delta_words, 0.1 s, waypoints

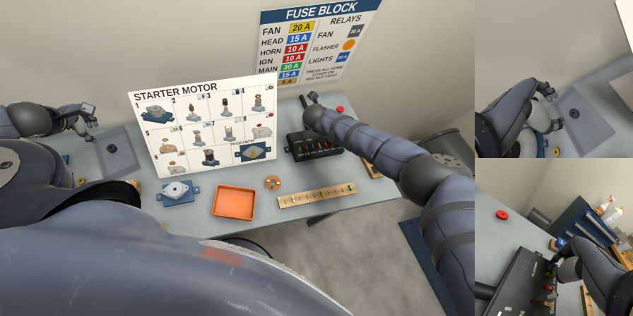R 361 663 405, 19 98 0, 98 -19 8, 0, tips 14 43 122, 16 57 127, 7 45 63, -10 43 56, -22 42 51. L -439 547 370, 0 100 0, 32 0 -95, 44, tips 15 -17 124, 23 -77 125, 6 -76 125, -10 -40 66, -21 -39 60. Base. Head 23 63. Camera 707, 0 89 45, 100 0 0

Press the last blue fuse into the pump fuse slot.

R right 2 tipleft 1t500495500i500504499m500500500r500499501l500500500 L right 1 up 1 away 1 tipaway 0 open 1t500500500m500501500r500500500l501500500 B500500500 E495497
